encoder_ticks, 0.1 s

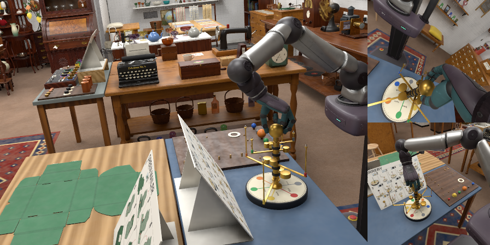R joints -8 54 47 60 -7 101 -124, 458 296 240, 1 -1 -100, -99 13 -1, 40, tips 15 18 124, 25 73 125, 6 74 125, -10 40 61, -21 40 55. Torso joints 667. Base. Camera 773 1422 736, -1 -93 -36, -99 5 -9
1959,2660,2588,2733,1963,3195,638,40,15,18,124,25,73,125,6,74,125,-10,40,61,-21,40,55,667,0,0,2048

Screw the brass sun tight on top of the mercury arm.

2059,2572,2568,2884,2104,2948,882,25,17,41,119,23,61,123,6,62,122,-10,40,58,-21,40,53,667,0,0,2048
